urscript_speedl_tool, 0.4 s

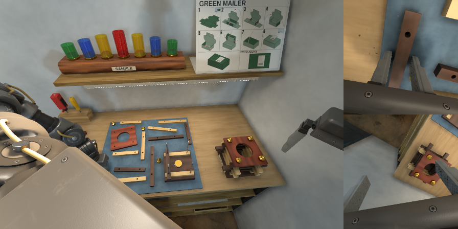R 319 294 137, 0 100 0, -73 0 68, 110. L -371 739 313, 0 100 0, 100 -1 7, 31. Base. Head 32 46. Camera 762, 0 72 70, 100 0 0

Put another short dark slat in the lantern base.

speedl(in_tool([0.000, 0.000, 0.000, 0.00, 0.00, 0.00]), a=5) # right
rq_move(0) # right
speedl(in_tool([0.001, 0.000, 0.001, 0.00, 0.00, 0.00]), a=5) # left
rq_move(223) # left
set_base([0.000, 0.000, 0.000])
set_head([0.00, 0.00])
